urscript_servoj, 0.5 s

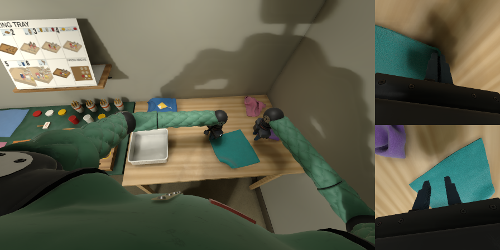R joints 17 41 -35 107 43 -94 -63, 647 -293 897, 2 3 -100, -98 -18 -2, 29. L joints 43 21 -80 92 48 -89 19, 624 -34 817, -7 8 -99, 77 64 0, 3. Torso joints 933. Base. Camera 132 13 1679, 53 13 -84, 23 -97 0
servoj([0.2975, 0.7135, -0.6091, 1.8704, 0.7574, -1.6375, -1.0974]) # right
rq_move(189) # right
servoj([0.7564, 0.3696, -1.3906, 1.6059, 0.8440, -1.5503, 0.3292]) # left
rq_move(248) # left
set_torso([0.933])
set_base([0.000, 0.000, 0.0000])

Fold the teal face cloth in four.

servoj([0.3517, 0.6847, -0.6602, 1.8300, 0.7447, -1.6644, -1.1616]) # right
servoj([0.7563, 0.4006, -1.3820, 1.6178, 0.8431, -1.5443, 0.3199]) # left
rq_move(255) # left
set_base([0.000, 0.000, 0.0002])
